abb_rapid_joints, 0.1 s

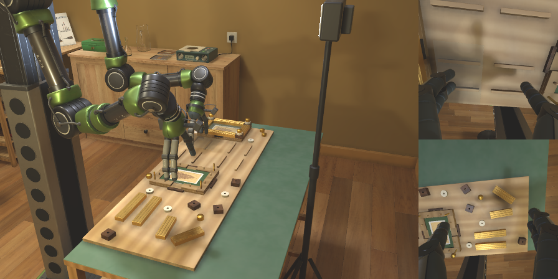R joints 17 14 105 45 -112 96, 546 -287 1036, 14 -2 -99, -10 -99 0, 126, tips 0 -75 146, 12 74 147, -12 74 147. L joints 4 -2 100 41 -102 87, 449 175 898, 2 -1 -100, -10 -99 1, 109, tips 0 64 145, 12 -62 147, -12 -62 147. Torso joints 741. Camera 888 -1212 1572, -25 87 -43, 96 27 -1
T_ROB_R: MoveAbsJ [17.2,13.9,104.7,44.6,-112.4,95.7], vmax, fine, tool0;
T_ROB_R: g_MoveTo 126.1;
T_ROB_R: Set_thumb [0.0,-74.9,145.6];
T_ROB_R: Set_index [11.5,73.7,146.7];
T_ROB_R: Set_middle [-11.5,73.7,146.7];
T_ROB_L: MoveAbsJ [4.1,-1.7,100.5,41.0,-102.2,87.3], vmax, fine, tool0;
T_ROB_L: g_MoveTo 108.8;
T_ROB_L: Set_thumb [0.0,63.6,145.3];
T_ROB_L: Set_index [11.5,-62.3,146.7];
T_ROB_L: Set_middle [-11.5,-62.3,146.7];
Set_torso [740.7];

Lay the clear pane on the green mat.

T_ROB_R: MoveAbsJ [17.2,13.9,104.7,44.5,-112.4,95.7], vmax, fine, tool0;
T_ROB_R: Set_thumb [0.0,-74.8,145.6];
T_ROB_R: Set_index [11.5,73.6,146.8];
T_ROB_R: Set_middle [-11.5,73.6,146.8];
T_ROB_L: MoveAbsJ [12.9,-0.5,96.8,39.8,-106.8,79.5], vmax, fine, tool0;
T_ROB_L: g_MoveTo 108.9;
T_ROB_L: Set_thumb [0.0,63.7,145.3];
